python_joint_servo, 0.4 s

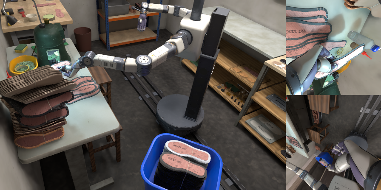R joints 79 47 -76 81 -46 81 -88, 535 -114 919, -41 91 1, 11 7 -99, 47, tips 15 15 125, 21 78 125, 4 78 125, -12 79 121, -27 80 110. L joints 64 73 -58 57 -101 39 -11, 662 733 910, 98 19 -1, 4 -17 98, 0, tips 15 -37 125, 21 -52 126, 4 -50 126, -12 -47 122, -27 -49 109. Torso joints 542. Base. Camera -266 1539 1706, 30 -70 -65, -89 -45 6
right.servo_j([1.372, 0.824, -1.332, 1.420, -0.797, 1.417, -1.529])
right.gripper.move(0.047)
right.move_thumb(0.015, 0.015, 0.125)
right.move_index(0.021, 0.078, 0.125)
right.move_middle(0.004, 0.078, 0.125)
right.move_ring(-0.012, 0.079, 0.121)
right.move_little(-0.027, 0.080, 0.110)
left.servo_j([1.124, 1.273, -1.010, 1.001, -1.771, 0.680, -0.195])
left.gripper.move(0.000)
left.move_thumb(0.015, -0.037, 0.125)
left.move_index(0.021, -0.052, 0.126)
left.move_middle(0.004, -0.050, 0.126)
left.move_ring(-0.012, -0.047, 0.122)
left.move_little(-0.027, -0.049, 0.109)
torso.move(0.542)
base.move(0.000, 0.000, 0.000)

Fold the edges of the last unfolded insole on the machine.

right.move_little(-0.028, 0.079, 0.109)
left.servo_j([1.121, 1.276, -1.011, 1.005, -1.772, 0.677, -0.192])
left.move_thumb(0.015, -0.054, 0.118)
left.move_index(0.020, -0.040, 0.121)
left.move_middle(0.005, -0.047, 0.124)
left.move_ring(-0.012, -0.045, 0.121)
left.move_little(-0.028, -0.048, 0.109)
